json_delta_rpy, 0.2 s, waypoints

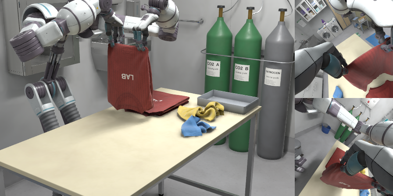R 450 -35 395, 0 0 -100, 0 100 0, 2, tips 21 45 153, 31 66 154, 6 69 154. L 629 -36 393, 0 0 -100, 1 100 0, 2, tips 23 -42 154, 29 -65 154, 6 -63 155. Base. Camera 1884 -1712 764, -56 77 -29, 81 59 0

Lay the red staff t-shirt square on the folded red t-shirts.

{"right": {"position": {"x": 0.0, "y": 0.0, "z": -2.0}, "grip": 0.00, "thumb": {"thumb_x": 2.5, "thumb_y": 15.4, "thumb_z": -5.2}, "index": {"index_x": -1.4, "index_y": -9.7, "index_z": -4.3}, "middle": {"middle_x": -0.2, "middle_y": -3.7, "middle_z": -1.8}}, "left": {"position": {"x": 0.0, "y": 0.0, "z": -2.0}, "grip": 0.00, "thumb": {"thumb_x": 0.1, "thumb_y": -18.9, "thumb_z": -6.0}, "index": {"index_x": -0.3, "index_y": 11.3, "index_z": -4.7}, "middle": {"middle_x": 0.6, "middle_y": 6.6, "middle_z": -3.2}}}
